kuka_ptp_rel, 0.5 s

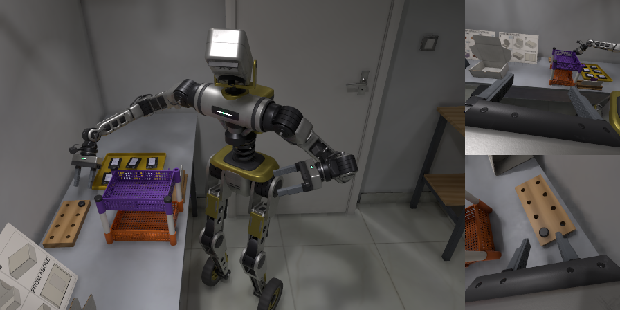R joints -17 62 15 90 -95 51 -36, 436 -495 100, 60 22 -77, 34 -94 0, 51. L joints -30 36 64 132 -55 83 -53, 274 310 345, 56 -79 -27, -83 -54 -14, 110. Torso joints 473. Base. Camera 1125 687 1070, -70 -45 -56, -54 84 -1

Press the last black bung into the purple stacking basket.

R: PTP_REL {A1 14.01, A2 -4.12, A3 -13.99, A4 -8.27, A5 -3.88, A6 -2.63, A7 -1.47}
